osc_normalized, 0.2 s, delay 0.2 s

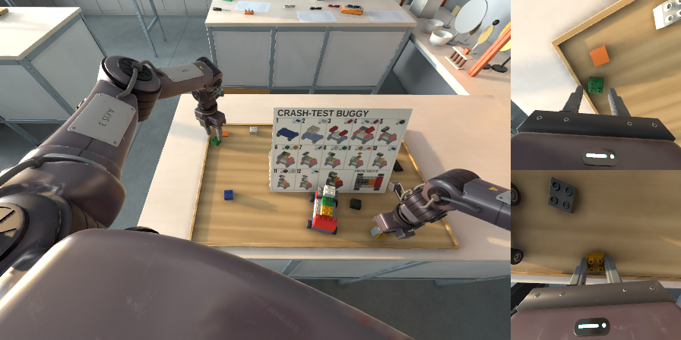R 468 -257 29, 0 0 -100, 52 -86 0, 31. L 601 427 61, 0 0 -100, -13 -99 0, 48. Base. Head 24 56. Camera 122 29 684, 51 23 -83, 40 -92 0

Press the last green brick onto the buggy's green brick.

[0.000, 0.000, 0.000, 0.000, 0.000, 0.000, 0.65, -0.001, -0.003, -0.061, -0.014, -0.001, 0.001, 0.66, 0.000, 0.000, 0.000, 0.000, 0.000]
